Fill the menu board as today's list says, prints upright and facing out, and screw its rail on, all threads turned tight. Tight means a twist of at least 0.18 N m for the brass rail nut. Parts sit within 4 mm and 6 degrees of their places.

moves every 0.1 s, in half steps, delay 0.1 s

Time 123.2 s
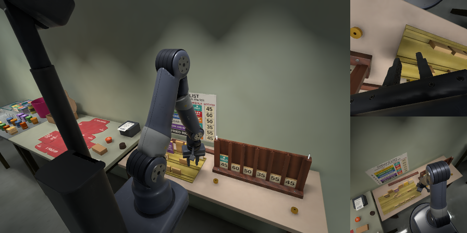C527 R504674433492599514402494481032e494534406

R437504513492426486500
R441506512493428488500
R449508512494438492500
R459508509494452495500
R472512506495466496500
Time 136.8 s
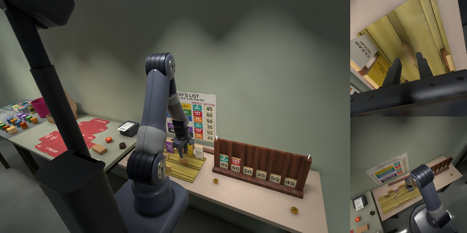C527 R495676454499600503438502421032e484539420

R492512506496480498500
R496508501500490500500
R499502498500496500500
hold
hold
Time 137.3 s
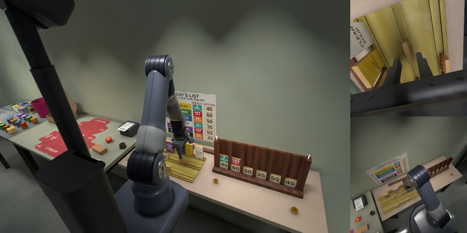C527 R493678456500600500450500413032e482541424

hold
hold
hold
R502500499
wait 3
R502508499500502500490
R502520499
R503530500
R503532500501502502500
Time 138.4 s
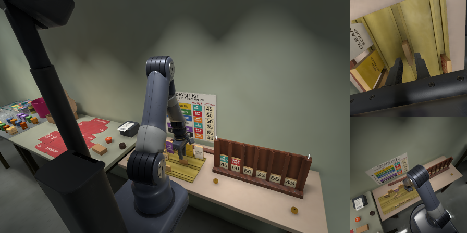C527 R493680456500600500449500414023e483543426

R502530499
R499524498
R499512498
hold
hold
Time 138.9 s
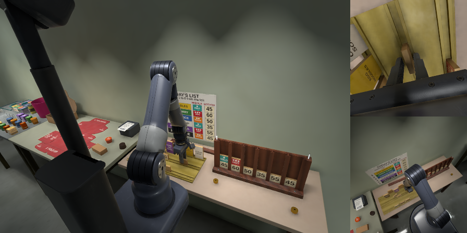C527 R494687456500600500448500414022e485548431

R500500497500500500478
hold
hold
hold
hold
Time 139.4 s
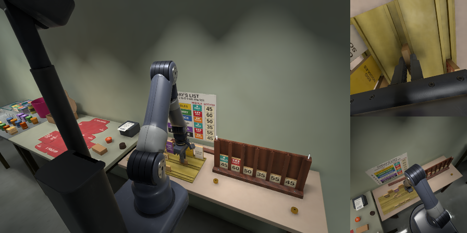C527 R494688456500600500448500414010e485548431

hold
R500498500
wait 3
R500482497
R502462496500502500500
R510438490500514500500
R519424483500530500500
R534430472500552500500
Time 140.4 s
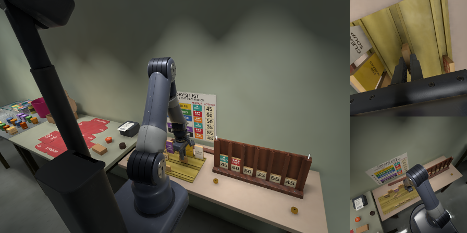C527 R494680455500600500445500417010e484542425

R545444463500570500500
R550454459500576500500
R551456458499578498500
R548460458499576498500
R550460459500578500500
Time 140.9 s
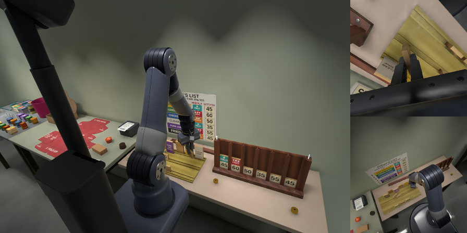C527 R506665446500600500407500464010e485532408

R550460459500576500500
R550460459500576500500
R552460460500578500500
R552460463500576500500
R553460464499576498500
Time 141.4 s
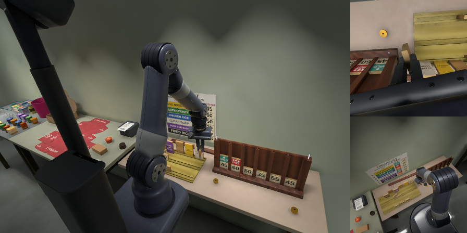C527 R520654435500600500407500537010e486528395

R556460462499578498500
R559462465500576500500
R563462467500578500500
R565464470500576500500
R572464472499578498500
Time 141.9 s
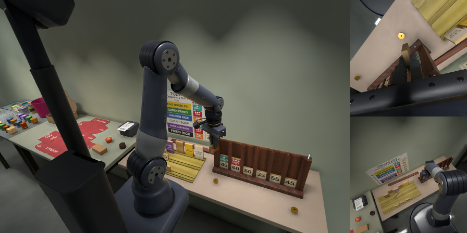C527 R535643426500600500455500589010e487526388

R577468476499576498500
R585472480500576500500
R595476490502574499500
R602482498500568497500
R592492508499550498500
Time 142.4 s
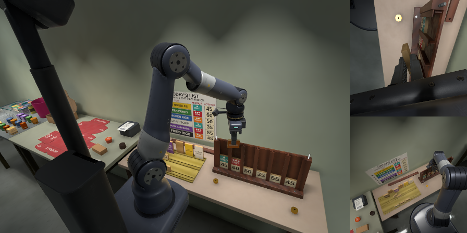C527 R561634420500600500531500595010e499530387

R577500514500530500500
R553502513500514500500
R533502510
R514502505
hold
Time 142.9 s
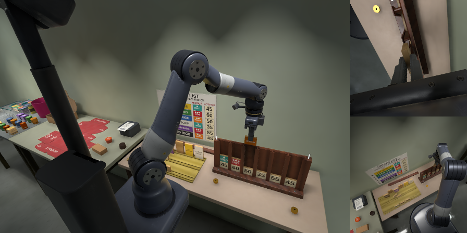C527 R576634423499600500550501587010e509535391

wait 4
R498498501
hold
R497498500
hold
hold
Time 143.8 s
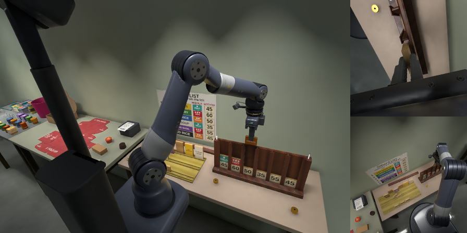C527 R576634423500600500550501587010e509536391

hold
R499512498502500499507
R499528498
R500534500500500500500
R500532500
R500528503
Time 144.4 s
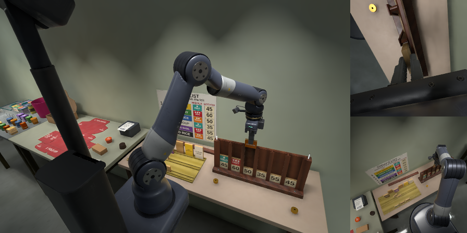C527 R576640424500600500550500587010e511537392

R501522504503500498500
R502512506512500493500
R505502509523500487500
R507496512529500482500
R507494515535498480507
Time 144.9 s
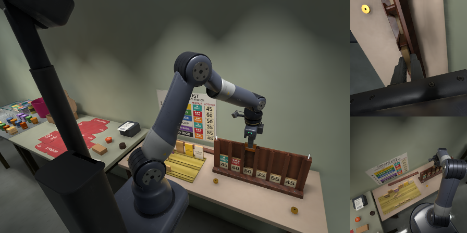C527 R576644424505599509550490586011e511537391

R507494515540498477500
R505494514540498477510
R505494514541498478505
R499496506540500480500
R499496506537500479500
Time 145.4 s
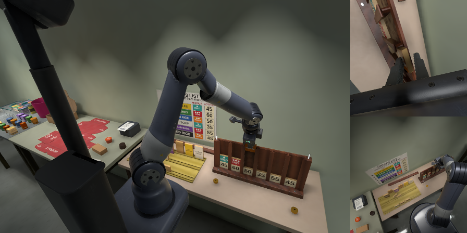C527 R577643425522589539544455577020e506532384

R499496508535498480500
R499496508537496482500
R499496508537492482500
R499498508537490482500
R497498510535490483500
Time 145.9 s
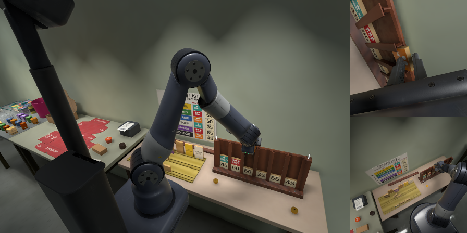C527 R577643424535568565532426560020e508533378

R499498508535490483500
R500498507535490483500
R502498506536490485500
R503496508536490485500
R503496508530492487500
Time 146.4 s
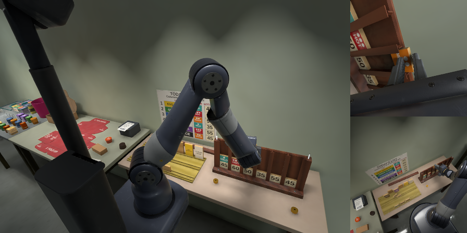C527 R576642423536536586515407533019e523542372

R503498508520494490500
R505498509511498494500
R505498509
hold
hold
R505506509502498499500
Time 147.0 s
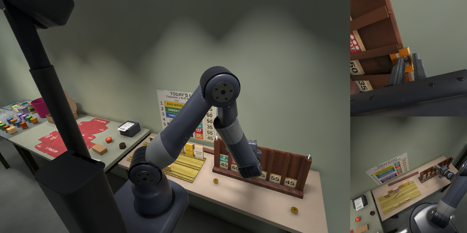C527 R576642423536527589511404525019e527546370

R505516509
R506532511
R506542511
R506552511
R504560512
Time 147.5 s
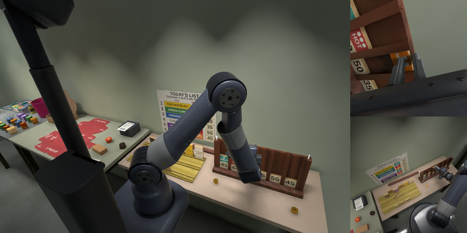C527 R576649423536527589510404525019e532551370

R504564512
R504562512
R504558512
R504550512
R504538512
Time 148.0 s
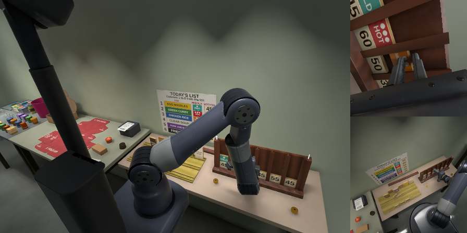C527 R576665423536527590510404525019e542564370

R506526511
R506514511
hold
hold
R497498500
R486496485498498501513
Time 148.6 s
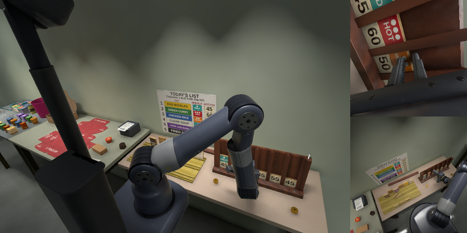C527 R576669423536527589510404525019e545569370

R459496473486496511500
R434498473471492525500
R414506490456488538500
R405514510448486545500
R395514518444486545500
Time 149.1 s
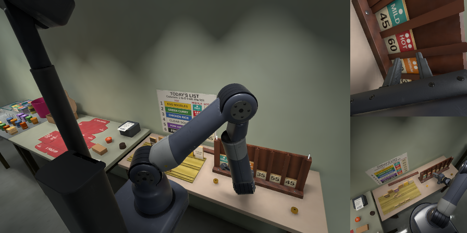C527 R563670419524549584524413543032e537557369

R393512519444488545500
R392510520448490540500
R391508523453492534500
R393504524456494529500
R392504527463496524500
